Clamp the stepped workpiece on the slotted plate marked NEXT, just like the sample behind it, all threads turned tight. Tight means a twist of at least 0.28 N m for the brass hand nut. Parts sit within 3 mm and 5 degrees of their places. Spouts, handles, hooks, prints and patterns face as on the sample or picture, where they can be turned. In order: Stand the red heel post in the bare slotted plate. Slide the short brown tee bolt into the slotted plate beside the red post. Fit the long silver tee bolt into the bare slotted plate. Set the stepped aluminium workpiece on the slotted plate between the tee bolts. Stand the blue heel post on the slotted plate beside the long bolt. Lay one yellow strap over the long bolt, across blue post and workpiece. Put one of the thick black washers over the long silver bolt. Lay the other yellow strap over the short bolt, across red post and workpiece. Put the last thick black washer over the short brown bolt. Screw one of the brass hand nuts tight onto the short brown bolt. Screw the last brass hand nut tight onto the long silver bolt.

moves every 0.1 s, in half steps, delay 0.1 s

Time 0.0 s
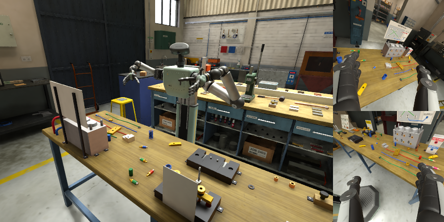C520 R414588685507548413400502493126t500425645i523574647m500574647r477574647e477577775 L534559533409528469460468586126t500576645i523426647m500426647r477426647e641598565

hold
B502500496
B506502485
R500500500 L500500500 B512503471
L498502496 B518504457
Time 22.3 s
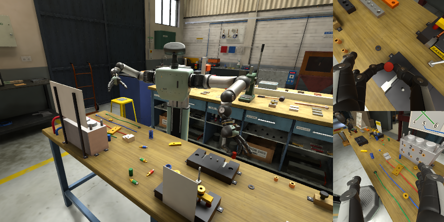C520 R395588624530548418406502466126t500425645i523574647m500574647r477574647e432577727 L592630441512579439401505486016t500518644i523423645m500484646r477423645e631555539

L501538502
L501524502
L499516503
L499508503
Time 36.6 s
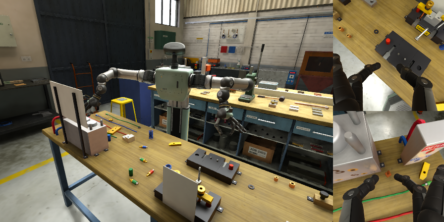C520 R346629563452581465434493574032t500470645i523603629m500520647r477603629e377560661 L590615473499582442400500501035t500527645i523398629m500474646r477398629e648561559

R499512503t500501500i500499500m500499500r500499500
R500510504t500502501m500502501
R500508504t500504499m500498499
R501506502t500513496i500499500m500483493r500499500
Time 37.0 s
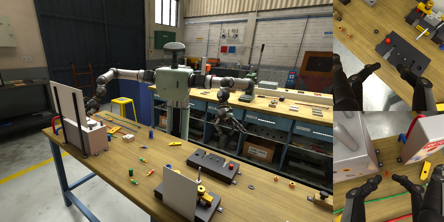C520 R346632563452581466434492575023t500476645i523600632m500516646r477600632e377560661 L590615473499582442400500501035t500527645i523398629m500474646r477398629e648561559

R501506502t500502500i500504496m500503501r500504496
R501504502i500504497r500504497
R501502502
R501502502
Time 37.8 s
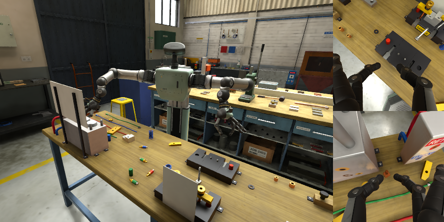C520 R345635564452581466434493575022t500479645i523602630m500519647r477602630e377561661 L590615473499582442400500501035t500527645i523398629m500474646r477398629e648561559

R496532491
R493542488500502500500
R490544487500502500500
R492544490498502501500
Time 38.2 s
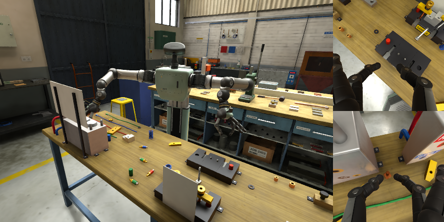C520 R344641562451580466435493576022t500479645i523602629m500519647r477602629e377561658 L590615473499582442400500501035t500527645i523398629m500474646r477398629e648561559

R493540492
R494530496 L502498504
R497522499
hold
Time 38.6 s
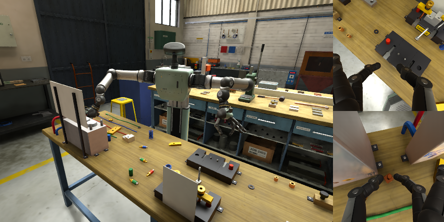C520 R342650560451580466436493576022t500479645i523602629m500519647r477602629e376562654 L590615473499582442400500501035t500527645i523398629m500474646r477398629e648561559

R501502502
hold
Rt500503500m500496500
Rt500504500m500495500
Rt500504500m500494500
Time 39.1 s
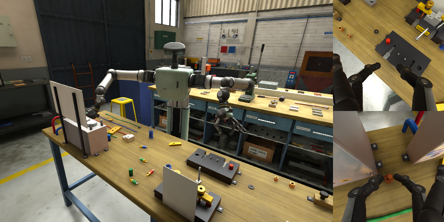C520 R342652559451580466436493576021t500480645i523602629m500519647r477602629e376562653 L590615473499582442400500501035t500527645i523398629m500474646r477398629e648561559

Rt500504500m500494500
Rt500504500m500494500
Rt500504500m500494499
Rt500504500m500494499
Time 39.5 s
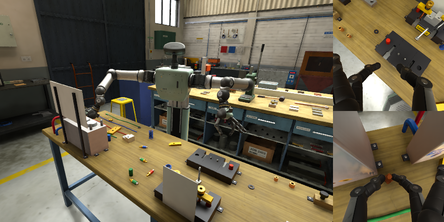C520 R342652559451580466436493576010t500484645i523602629m500512647r477602629e376562653 L590615473499582442400500501035t500527645i523398629m500474646r477398629e648561559

Rt500502500m500499499
Rt500506497i500498502m500488495r500498502
Rt500514494i500494505m500477488r500494505
Rt500519490m500469482
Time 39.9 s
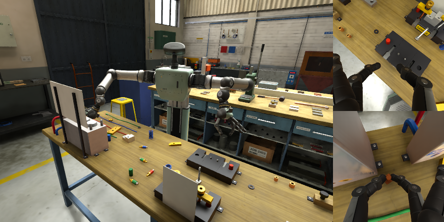C520 R342652559451580466436493576006t500486645i523602629m500510647r477602629e376562653 L590615473499582442400500501035t500527645i523398629m500474646r477398629e648561559

Ri500494505m500471482r500494505
Rt500519490i500494505r500494505
Ri500493505m500471483r500493505
Ri500493505r500493505
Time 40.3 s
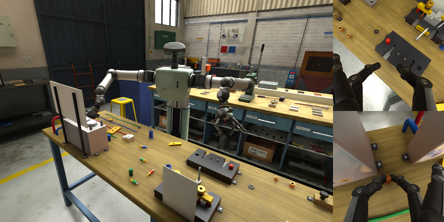C520 R342652559451580466436493576002t500488644i523595635m500508646r477595635e376562653 L590615473499582442400500501035t500527645i523398629m500474646r477398629e648561559

Ri500493504r500493504
Ri500493504r500493504
hold
Ri500494503r500494503
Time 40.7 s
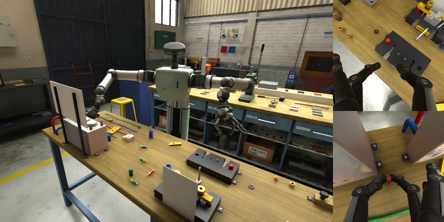C520 R342652559451580466436493576002t500488644i523586641m500508646r477586641e376562653 L590615473499582442400500501035t500527645i523398629m500474646r477398629e648561559

R501496502
hold
Ri500496502r500496502
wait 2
R503480501
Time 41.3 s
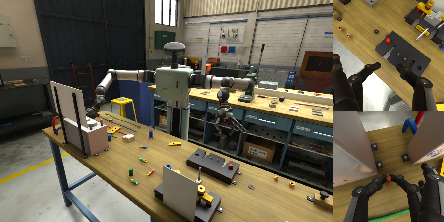C520 R342652559451580466436493576002t500488644i523579645m500508646r477579645e376562653 L590615473499582442400500501035t500527645i523398629m500474646r477398629e648561559

R508460499
R528444495500494500500
R552440490500490500500
R575450482500486500500
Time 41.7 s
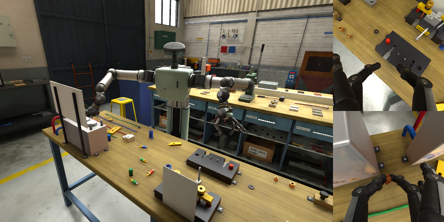C520 R345645559452580465434493575002t500488644i523578645m500508646r477578645e376561655 L590615473499582442400500501035t500527645i523398629m500474646r477398629e648561559

R590464478500482500500
R596472476500480500500
R597474473500480500500
R598476475502480499500
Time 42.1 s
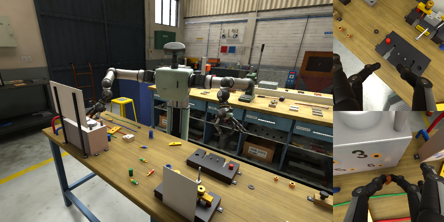C520 R364636554456580459425493566002t500488644i523578645m500508646r477578645e376559653 L590615473499582442400500501035t500527645i523398629m500474646r477398629e648561559

R600476474500480500500
R598480475500480500500
R598482475500480500500e505476444
R598488475500480500500e508472441
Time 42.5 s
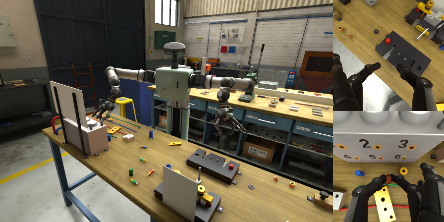C520 R385631548463580453416493554002t500488644i523578645m500508646r477578645e377555644 L590615473499582442400500501035t500527645i523398629m500474646r477398629e648561559

R600490474499480498500e513472432
R600494474499480498500
R600498474500480500500
R600502474500480500500
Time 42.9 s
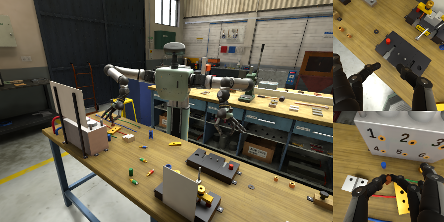C520 R407629542471580447409493541002t500488644i523578645m500508646r477578645e379550630 L590615473499582442400500501035t500527645i523398629m500474646r477398629e648561559

R600504474500480500500
R602508476500478500500e536484418
R598508475499480498500e540486423
R594506477499480498500
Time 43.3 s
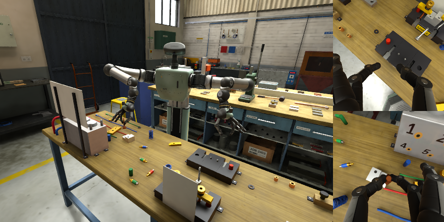C520 R430631536479580444404493526002t500488644i523578645m500508646r477578645e386546611 L590615473499582442400500501035t500527645i523398629m500474646r477398629e648561559

R584506479500482500500
R567506484500486500500
R544504491499490498500
R521500498
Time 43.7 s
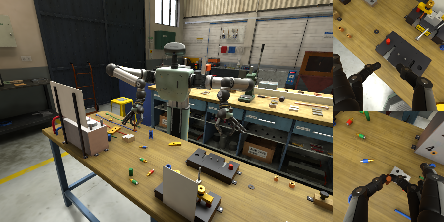C520 R448633530486580442401493513002t500488644i523578645m500508646r477578645e395545596 L590615473499582442400500501035t500527645i523398629m500474646r477398629e648561559

hold
hold
hold
hold
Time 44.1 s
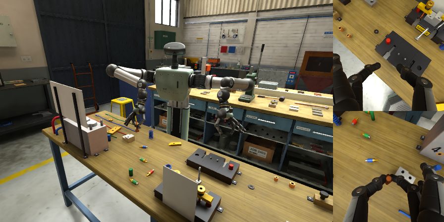C520 R451633530488580441401494511002t500488644i523578645m500508646r477578645e396545595 L590615473499582442400500501035t500527645i523398629m500474646r477398629e648561559

hold
hold
R497500503
hold
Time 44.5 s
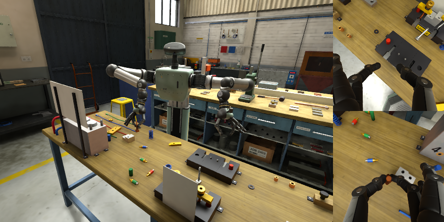C520 R451633530488580441401494511002t500488644i523578645m500508646r477578645e396546595 L590615473499582442400500501035t500527645i523398629m500474646r477398629e648561559

hold
hold
B500502500
B501509500
B503519500
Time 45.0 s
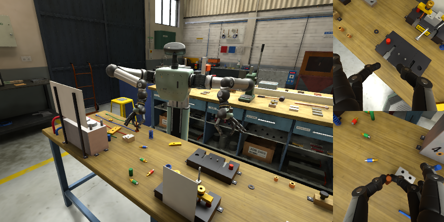C520 R451633530488580441401494511002t500488644i523578645m500508646r477578645e396546595 L590615473499582442400500501035t500527645i523398629m500474646r477398629e648561559

B504529499
R507496497501500502500 B505538499
R506496500 B506545500
B506552500
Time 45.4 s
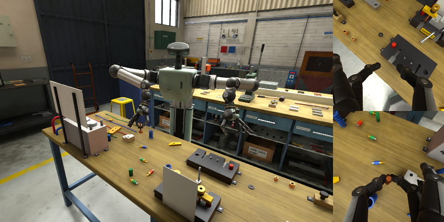C520 R460633524488580441401494511002t500488644i523578645m500508646r477578645e406546589 L600615467500582442400500501035t500527645i523398629m500474646r477398629e658561553

B507556499
B508560499
B508563499
B508563499
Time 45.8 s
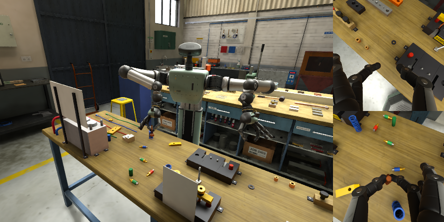C520 R482633512488580441401493511002t500488644i523578645m500508646r477578645e428545577 L621615455499582442400500501035t500527645i523398629m500474646r477398629e680561540

B508562499
B508559499
B507555499
B506550499
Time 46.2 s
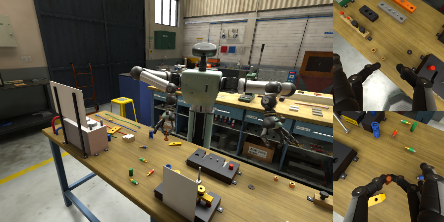C520 R507633499488580442401493512002t500488644i523578645m500508646r477578645e452545564 L646616441499582443400500502035t500527645i523398629m500474646r477398629e703561526

B505543499
B505535500
B504526500
B502517500
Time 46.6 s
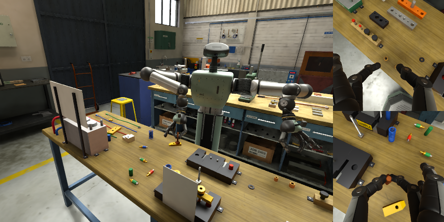C520 R524633489487580442401493512002t500488644i523578645m500508646r477578645e469546555 L662616431499582442400500502035t500527645i523398629m500474646r477398629e720561516

hold
hold
hold
hold
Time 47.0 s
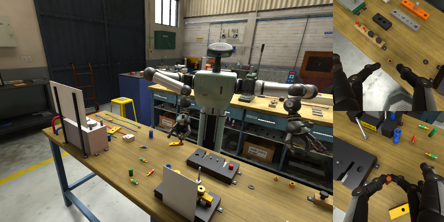C520 R527633487487580442401493512002t500488644i523578645m500508646r477578645e472546553 L666615429499582442400500502035t500527645i523398629m500474646r477398629e724561514

hold
hold
hold
hold
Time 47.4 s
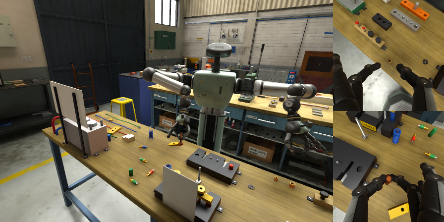C520 R527633487488580442401493512002t500488644i523578645m500508646r477578645e473545553 L666616429499582442400500502035t500527645i523398629m500474646r477398629e724561514

hold
hold
R516494498500496500500
R540490492500492500500
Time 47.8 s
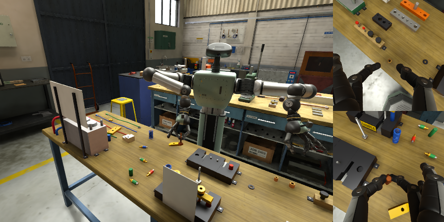C520 R527633487488580442401493512002t500488644i523578645m500508646r477578645e473546553 L666615429499582442400500502035t500527645i523398629m500474646r477398629e724561514

R565484484500488500500
R584480479500486500500
R596478476501482502500
R600480476501482502500
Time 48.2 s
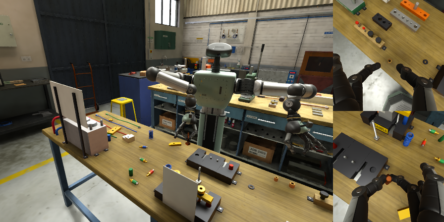C520 R540630483492580441400493503002t500488644i523578645m500508646r477578645e481543544 L666615429499582442400500502035t500527645i523398629m500474646r477398629e724561514

R602486476500480500500e570490450
R602496476498480501500e572494453
R600506476498480501500e568510455
R600512476500482500500e567520458
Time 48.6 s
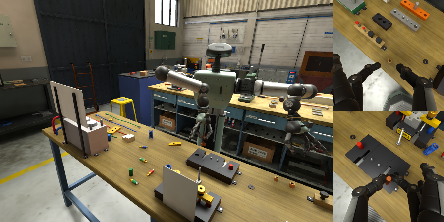C520 R563628477500580440401492489002t500488644i523578645m500508646r477578645e497541532 L666615429499582442400500502035t500527645i523398629m500474646r477398629e724561514

R600520474500482500500e568524461
R596526476500480500500e568528466
R589526479500482500500
R577524482499486498500
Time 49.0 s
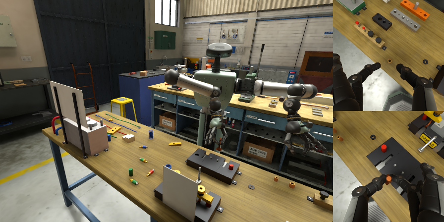C520 R585632471508581441404491475002t500488644i523578645m500508646r477578645e512545524 L666616429499582442400500502035t500527645i523398629m500474646r477398629e724561514

R554522489497490499500
R533520495498492501500
R513516499
R504512500
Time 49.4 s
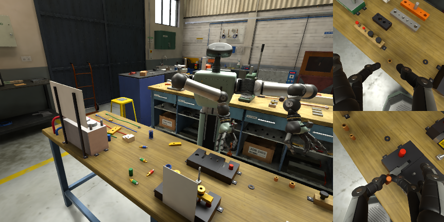C520 R598638467513581442406491466002t500488644i523578645m500508646r477578645e522550520 L666615429499582442400500502035t500527645i523398629m500474646r477398629e724561514

R501510502499500498500
R499506503
hold
hold
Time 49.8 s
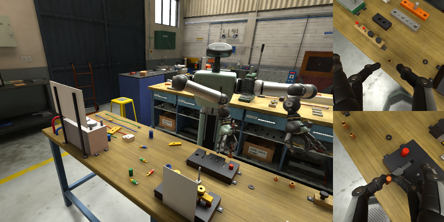C520 R599641467513580442406491466002t500488644i523578645m500508646r477578645e522552519 L666615429499582442400500502035t500527645i523398629m500474646r477398629e724561514

R493512499502500499500
R484524493503498501500
R479520485
R478510479
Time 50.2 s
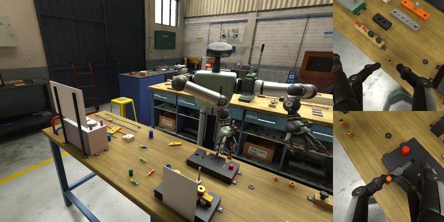C520 R598644466513581443407491465002t500488644i523578645m500508646r477578645e521554519 L666615429499582442400500502035t500527645i523398629m500474646r477398629e724561514

R478508477
R480508478
R485510484
R490510491
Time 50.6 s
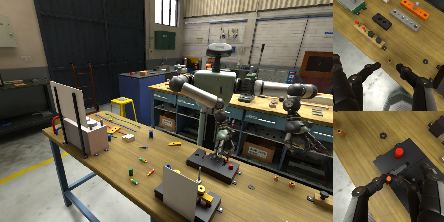C520 R593646460513581443407491465002t500488644i523578645m500508646r477578645e518556520 L666615429499582442400500502035t500527645i523398629m500474646r477398629e724561514

hold
hold
hold
hold
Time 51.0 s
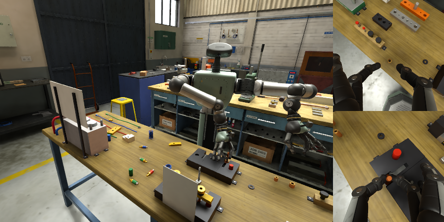C520 R592648459514581443407491465002t500488643i523578645m500508646r477578645e518556520 L666615429499582442400500502035t500527645i523398629m500474646r477398629e724561514

R496500502505500502500
R494498502510500503500
R492498497506500504500
R487498490500500504500
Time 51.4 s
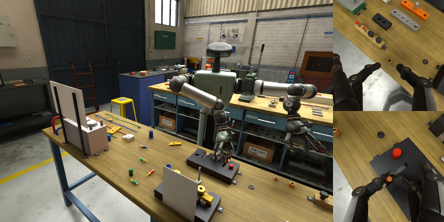C520 R592647459513583446407492465002t500488644i523578645m500508646r477578645e518556520 L666615429499582442400500502035t500527645i523398629m500474646r477398629e724561514

R483498485496500506500
R479500480494500507500
R480500478493500505500
R478500479493500505500
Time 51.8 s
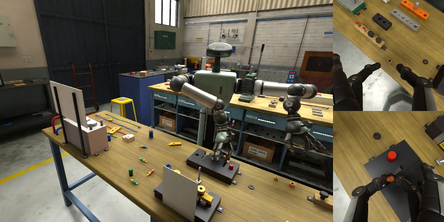C520 R589647455510583444407487465002t500489643i523578645m500508646r477578645e519555520 L666615429499582442400500502035t500527645i523398629m500474646r477398629e724561514

R476500477492500507500
R471500482492500507500t500518491
R473498487t500519491m500481487
R474498489
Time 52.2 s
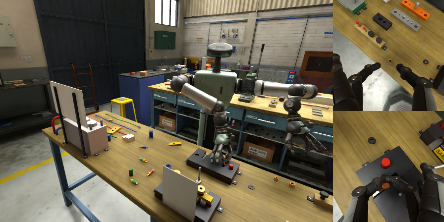C520 R587647450507580440408482465000t500488643i523578645m500498642r477578645e519555520 L666616429499582442400500502035t500527645i523398629m500474646r477398629e724561514

R477500492499502503500
hold
hold
R485500506
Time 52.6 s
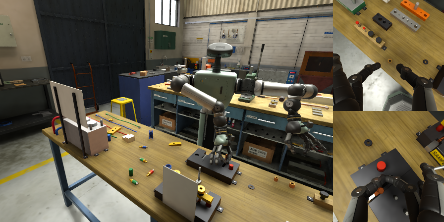C520 R585647448506579440408481467000t500487644i523578645m500498642r477578645e520555520 L666616429499582442400500502035t500527645i523398629m500474646r477398629e724561514

Rt500517492i500498501m500485490r500498501
Rt500511495i500504498m500493495r500504498
R489500509t500499499i500514492m500510501r500514492
R496500517t500491501i500523485m500522504r500523485
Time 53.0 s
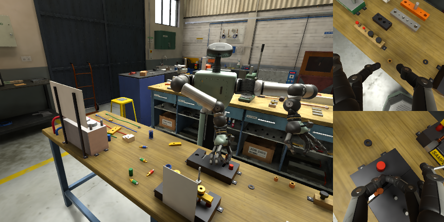C520 R585647447506579439408481467000t500487644i523578645m500499643r477578645e520555520 L666616429499582442400500502035t500527645i523398629m500474646r477398629e724561514

R503500524500496500500t500490501m500521504
R508502529501490497500t500492501i500512491r500512491
R507502527502484495500i500506495m500506501r500506495
R503500524505478491500
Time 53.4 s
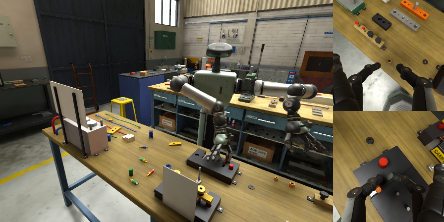C520 R586648451507580440408482465025t500477645i523600631m500519646r477600631e519555520 L665615429499582442400500502035t500527645i523398629m500474646r477398629e724561514

R502502521507472491500t500501499
R497502514509470490500t500502499
R494500511509472490500t500503499m500499500
R494500507505478491500t500503500
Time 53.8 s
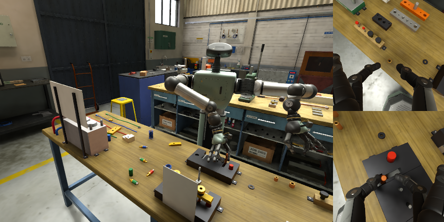C520 R587649455523581447416490447028t500475645i523603629m500521647r477603629e509555523 L666615429499582442400500502035t500527645i523398629m500474646r477398629e724561514

R497500503503486492500t500503500
R499498503503492497500
Rt500501500
hold
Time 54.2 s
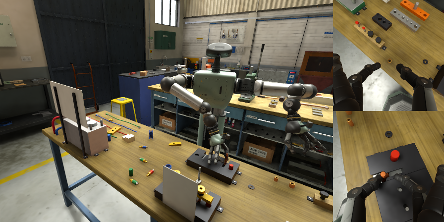C520 R587649456533582453422496437024t500478645i523603629m500520647r477603629e504556525 L666615429499582442400500502035t500527645i523398629m500474646r477398629e724561514

hold
R502498506499502498500
R508498510499504498500
R511498506
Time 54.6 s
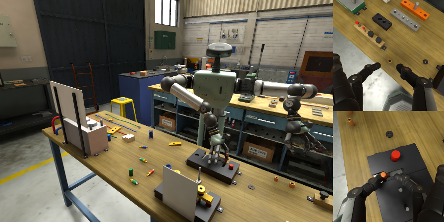C520 R587649456534582453422496437024t500478645i523603629m500520646r477603629e504556525 L666615429499582442400500502035t500527645i523398629m500474646r477398629e724561514

R512496502
hold
hold
Rt500502500m500498500
